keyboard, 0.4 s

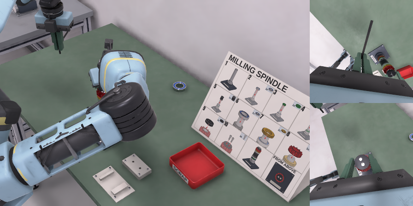R -158 792 1051, -26 77 58, 91 0 41, 43. L -317 735 1178, 1 100 0, 99 -1 -17, 4. Base. Camera 1006, 0 64 77, 100 -1 0

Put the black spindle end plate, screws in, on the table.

R> d7 r6 s11 x10 L> x4
